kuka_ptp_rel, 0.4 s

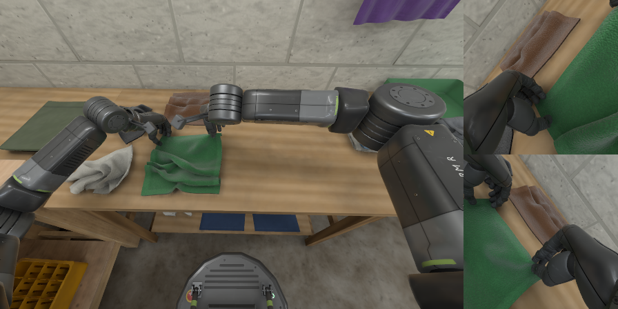R joints 97 14 -93 98 -130 70 -112, 536 68 861, 8 0 -100, 92 38 7, 0, tips 16 35 124, 21 50 125, 4 49 126, -12 47 122, -28 49 109. L joints 53 50 -42 102 54 -68 16, 561 254 800, 2 0 -100, -93 36 -2, 30, tips 15 -24 124, 21 -70 126, 4 -69 125, -13 -70 122, -27 -72 109. Torso joints 198. Base. Head 0 46. Camera 143 2 1273, 59 0 -81, 0 -100 0

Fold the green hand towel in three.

R: PTP_REL {A1 -0.01, A2 -0.03, A3 0.00, A4 -0.08, A5 0.02, A6 -0.03, A7 -0.05}
L: PTP_REL {A1 -0.59, A2 -0.09, A3 -0.15, A4 -0.34, A5 -0.36, A6 0.74, A7 -0.15}
L: GRIP(30.0)
